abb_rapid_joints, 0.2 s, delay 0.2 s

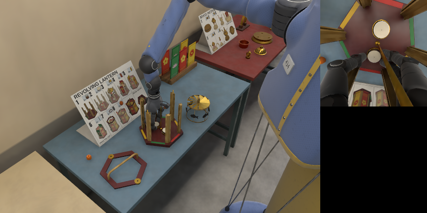R joints 84 62 -122 113 -56 -14 82, 556 -420 49, -3 2 -100, 57 82 0, 38, tips 0 -31 177, 15 30 178, -15 29 178. Torso joints 831. Base. Camera 629 644 1078, -7 -76 -65, -100 9 0
MoveAbsJ [84.2,61.9,-122.1,112.8,-56.1,-14.5,81.6], vmax, fine, tool0;
g_MoveTo 38.2;
Set_thumb [0.0,-31.4,177.0];
Set_index [15.2,29.6,178.3];
Set_middle [-15.2,29.1,178.2];
Set_torso [831.0];
Set_base [0.0,0.0,0.0];

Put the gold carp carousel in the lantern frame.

MoveAbsJ [84.6,62.2,-121.9,113.2,-56.7,-14.3,81.8], vmax, fine, tool0;
g_MoveTo 38.3;
Set_thumb [0.0,-31.5,176.9];
Set_index [15.2,29.4,178.4];
Set_middle [-15.2,29.2,178.1];
